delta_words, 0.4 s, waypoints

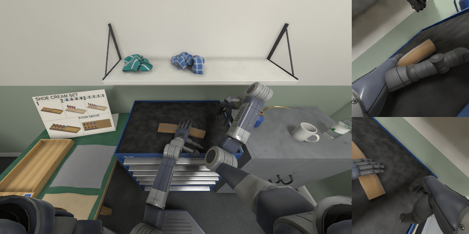R 254 476 451, -10 98 -17, -26 14 96, 70, tips 15 4 124, 21 89 126, 4 89 125, -13 89 122, -27 91 109. L 65 631 425, 16 91 38, -28 41 -87, 96, tips 122 -2 33, 26 -142 98, 4 -153 102, -17 -143 99, -40 -123 84. Base. Head 0 46. Camera 1549, 0 72 70, 100 0 0

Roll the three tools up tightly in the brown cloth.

R right 0t500500500i500500500m500500500r500500500l500501500 L right 6 down 4 away 17 tipaway 0t500499500i500502502m500500500r499500500l500500501 B500500500
